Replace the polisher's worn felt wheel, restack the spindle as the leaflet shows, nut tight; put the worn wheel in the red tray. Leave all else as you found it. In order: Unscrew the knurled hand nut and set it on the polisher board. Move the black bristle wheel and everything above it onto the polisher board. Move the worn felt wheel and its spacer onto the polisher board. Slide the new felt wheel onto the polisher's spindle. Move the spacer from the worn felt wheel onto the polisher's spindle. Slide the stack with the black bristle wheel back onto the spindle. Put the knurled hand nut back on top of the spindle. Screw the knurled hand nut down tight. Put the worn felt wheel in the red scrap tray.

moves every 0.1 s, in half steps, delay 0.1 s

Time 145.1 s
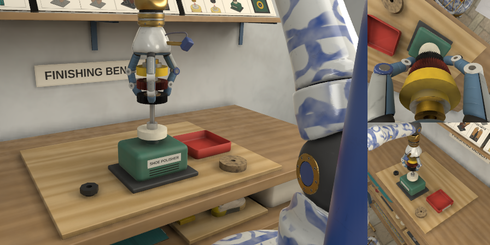C517 R482544447500600500417500444063t500461646i536521646m467519646e537470387

R502548499
R503538498
R502528499
R502520499
R502514499
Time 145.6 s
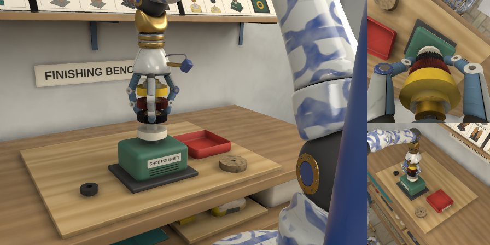C517 R482555447500600500417500444063t500461646i536521646m467519646e536471389

R502506499
R502502499
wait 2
R502502499t500512497i485490496m513493496
R502502499500498500500t500499500i500500501m501500500
Ri501500500m499500500
R502500499500502500500t500499500i501500500m499501500
R502492499t500499500i501501500m499501500
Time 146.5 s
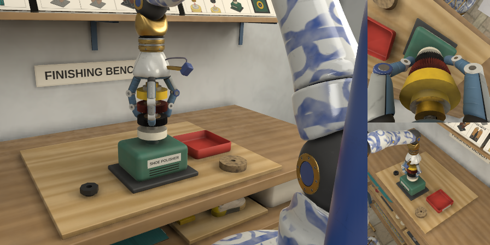C517 R482556447500600500417500444067t500459646i538522647m465520647e536472389

R502478499t500498500i502501500m499501500
R502454499t500491500i507504500m492505500
R500434500t500489500i508504500m490506500
R500430500t500492500i505503500m492505500
R498434501499498498500m497502500
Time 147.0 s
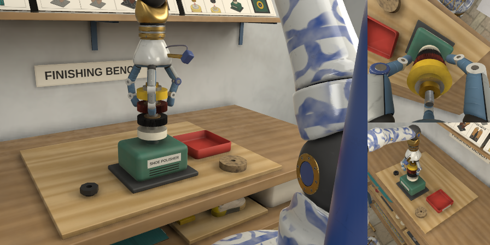C517 R483547447500600501417500445082t500451647i543525647m458524647e537470387

R486448505499494498500
R468462510500490500500
R439476514500484500500
R415490511500476500500
R402512500500470500500
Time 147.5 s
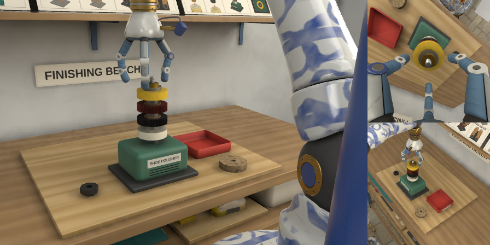C517 R476535449500600500421500439088t500448646i545526647m455526647e532473390

R405532483500464500500
R420552466500460500500
R435564453501458502500
R453574440501458502500
R469578434501458502500
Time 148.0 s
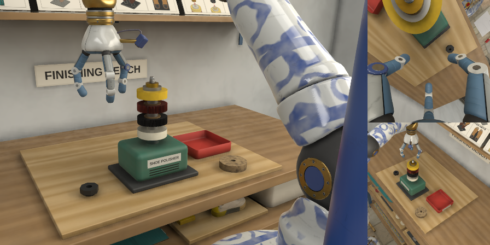C517 R454544443501600500445500417088t500448646i545526647m455526647e519482395

R482580432498458501500
R493582434498460501500
R501586438500462500500
R504588443500466500500
R506582457498472501500
